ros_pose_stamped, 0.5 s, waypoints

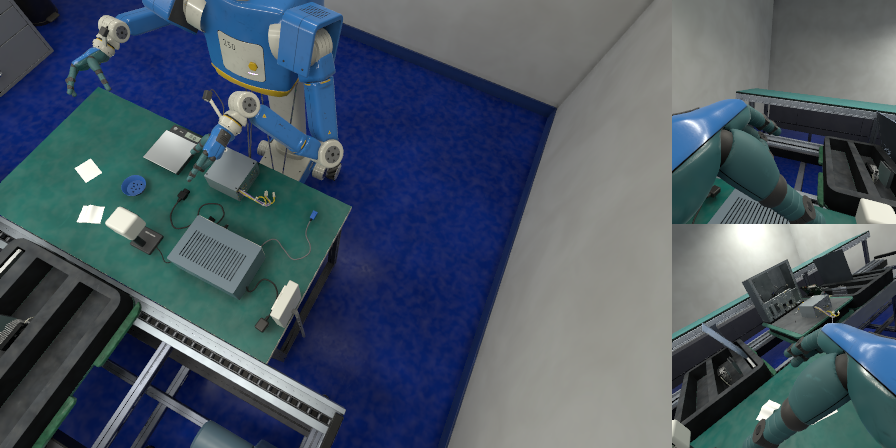R 389 -443 332, 75 52 -41, 56 -83 -1, 96, tips 15 -12 123, 21 106 124, 4 101 125. L 524 63 413, 59 -57 -58, -80 -52 -30, 72, tips 15 12 123, 15 -105 124, 6 -44 74. Base. Camera 881 613 1297, -37 -12 -92, -40 92 5
right_pose: {position: {x: 0.3890, y: -0.4430, z: 0.3321}, orientation: {x: -0.803, y: -0.243, z: -0.518, w: 0.165}}
right_gripper: {position: 0.0960}
right_thumb: {thumb_x: 0.0150, thumb_y: -0.0120, thumb_z: 0.1231}
right_index: {index_x: 0.0207, index_y: 0.1056, index_z: 0.1242}
right_middle: {middle_x: 0.0041, middle_y: 0.1014, middle_z: 0.1253}
left_pose: {position: {x: 0.5242, y: 0.0634, z: 0.4129}, orientation: {x: 0.745, y: -0.482, z: 0.452, w: 0.089}}
left_gripper: {position: 0.0717}
left_thumb: {thumb_x: 0.0152, thumb_y: 0.0122, thumb_z: 0.1230}
left_index: {index_x: 0.0152, index_y: -0.1054, index_z: 0.1237}
left_middle: {middle_x: 0.0060, middle_y: -0.0435, middle_z: 0.0745}
base: {forward: 0.0000, left: 0.0000, turn_left: 0.000}

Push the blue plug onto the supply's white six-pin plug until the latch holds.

right_pose: {position: {x: 0.3890, y: -0.4429, z: 0.3322}, orientation: {x: -0.803, y: -0.244, z: -0.519, w: 0.165}}
right_gripper: {position: 0.0715}
right_index: {index_x: 0.0156, index_y: 0.1056, index_z: 0.1242}
right_middle: {middle_x: 0.0062, middle_y: 0.0433, middle_z: 0.0747}
left_pose: {position: {x: 0.5243, y: 0.0635, z: 0.4129}, orientation: {x: 0.745, y: -0.482, z: 0.452, w: 0.089}}
left_gripper: {position: 0.0718}
left_thumb: {thumb_x: 0.0151, thumb_y: 0.0119, thumb_z: 0.1231}
left_index: {index_x: 0.0156, index_y: -0.1056, index_z: 0.1242}
left_middle: {middle_x: 0.0062, middle_y: -0.0433, middle_z: 0.0747}
base: {forward: 0.0001, left: 0.0000, turn_left: 0.000}
